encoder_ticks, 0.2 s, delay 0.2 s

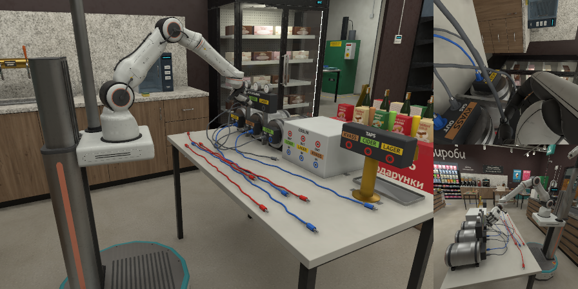R joints -16 38 89 -83 -38 17, 787 336 1028, 74 14 -66, -18 98 1, 2, tips 23 49 155, 25 81 158, 9 65 88, -15 62 78, -32 60 71. Torso joints 591. Base. Camera 108 -1267 1362, 27 91 -32, 96 -29 -1
1861,2482,3060,1109,1615,2247,2,23,49,155,25,81,158,9,65,88,-15,62,78,-32,60,71,591,0,0,2048

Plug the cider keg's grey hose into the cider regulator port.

1859,2492,3049,1116,1616,2241,0,26,64,148,28,65,149,9,64,89,-15,61,79,-31,59,72,591,0,0,2048
